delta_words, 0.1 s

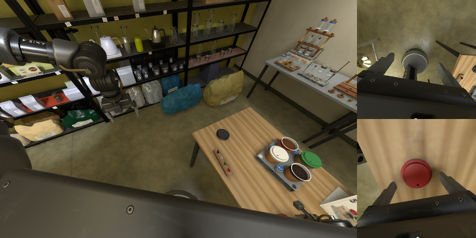R 519 728 -64, 1 100 0, 82 0 57, 110. L -265 465 371, 0 100 0, 95 0 30, 110. Base. Camera 776, 0 80 61, 100 0 0

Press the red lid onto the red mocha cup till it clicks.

R right 0 tipaway 0 L right 0
